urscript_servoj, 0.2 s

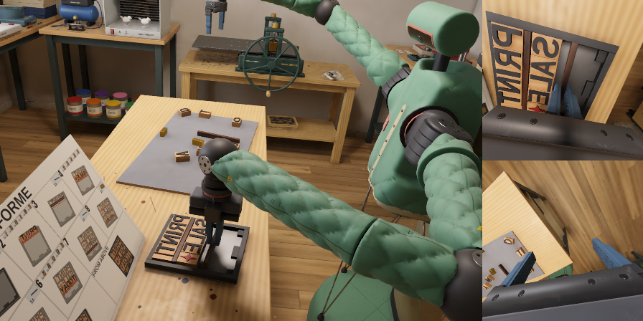R joints 123 52 -110 75 -72 101 -146, 857 -498 301, 0 0 -100, -22 -98 0, 110. L joints 105 86 -101 118 91 -93 -57, 598 549 38, 0 2 -100, -100 0 0, 9. Torso joints 528. Base. Camera 456 1271 652, 11 -87 -48, -98 -17 8
servoj([2.1482, 0.9020, -1.9204, 1.3094, -1.2645, 1.7668, -2.5420]) # right
rq_move(0) # right
servoj([1.8245, 1.4928, -1.7673, 2.0584, 1.5877, -1.6164, -1.0026]) # left
rq_move(235) # left
set_torso([0.528])
set_base([0.000, 0.000, 0.0000])

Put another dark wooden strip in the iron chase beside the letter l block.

servoj([1.8175, 1.4971, -1.7674, 2.0533, 1.5988, -1.6003, -1.0113]) # left
rq_move(242) # left
set_base([0.000, 0.000, 0.0001])
